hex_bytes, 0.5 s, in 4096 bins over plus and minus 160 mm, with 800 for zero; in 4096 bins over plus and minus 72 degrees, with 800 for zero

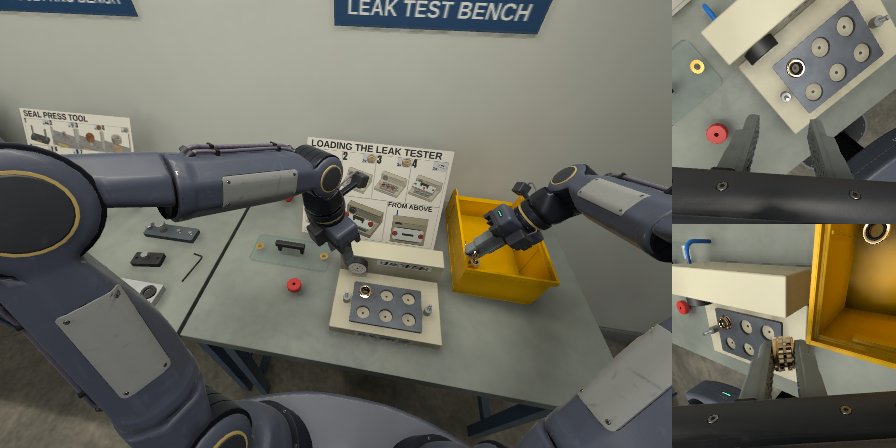R 322 521 397, -52 86 3, 85 52 -7, 18. L 10 484 365, 20 98 3, 59 -9 -81, 44. Base. Camera 702, 0 73 68, 100 0 0

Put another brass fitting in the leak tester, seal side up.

604389A99AED70B727FFEC9EBFC8C97B292BA549A5800800800
